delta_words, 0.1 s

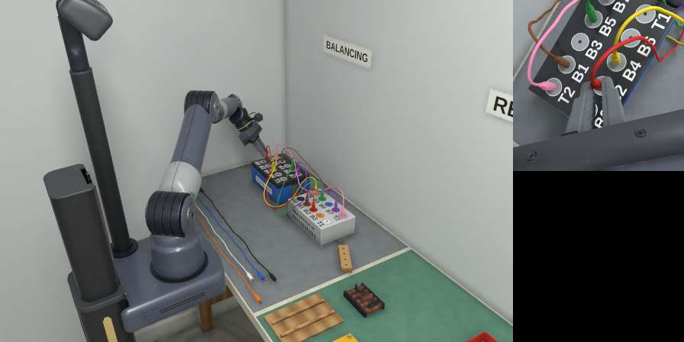R -4 817 1588, 53 83 -16, -29 0 -96, 11. Base. Camera 966, -2 49 87, 100 4 0

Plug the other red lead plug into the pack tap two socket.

R down 1 tipaway 0 close 10 B500500500
